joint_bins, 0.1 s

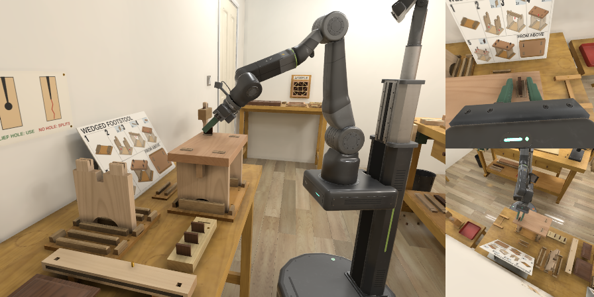R joints -2 22 90 150 -28 -138, 627 24 235, 67 -21 -71, -31 -95 -1, 30. Torso joints 426. Base. Camera 643 1052 441, -7 -96 -27, -100 7 1

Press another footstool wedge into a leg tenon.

124 125 125 127 120 130 69 128 128 128 128
